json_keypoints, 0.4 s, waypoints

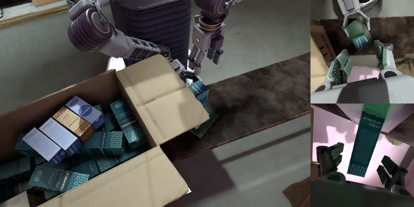R 483 23 573, 96 25 -14, -25 97 0, 100. L 527 42 770, 1 0 -100, -26 97 0, 70. Camera 1016 -269 1356, -55 14 -82, 33 94 -6
{"right": {"points": [368.0, -7.1, 590.0, 498.2, -34.7, 573.2, 467.8, 81.0, 573.7]}, "left": {"points": [526.1, 42.0, 890.3, 515.8, 85.6, 770.1, 539.0, -1.5, 770.4]}}

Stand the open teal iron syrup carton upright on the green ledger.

{"right": {"points": [348.8, -12.4, 600.1, 478.9, -40.3, 583.7, 448.8, 75.5, 584.2]}, "left": {"points": [526.2, 42.4, 890.6, 516.0, 86.1, 770.6, 539.2, -1.0, 770.7]}}
